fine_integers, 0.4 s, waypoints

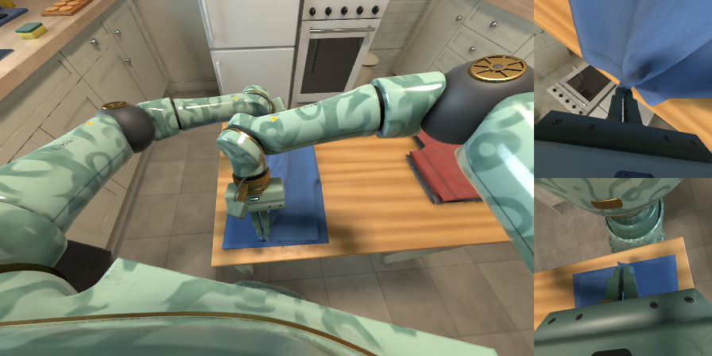R 288 46 93, -42 -22 -88, -27 96 -11, 5. L 718 86 51, 67 -20 -72, -25 84 -47, 5. Base. Camera 177 14 498, 52 11 -85, 20 -98 0
28806,4646,9316,3368,-26481,2365,466,71753,8579,5100,-5449,23649,-4913,474,0,0,0

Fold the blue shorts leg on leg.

29764,735,12951,3270,-26373,2855,0,72217,7065,6351,-5424,23694,-5094,432,-14,69,-1
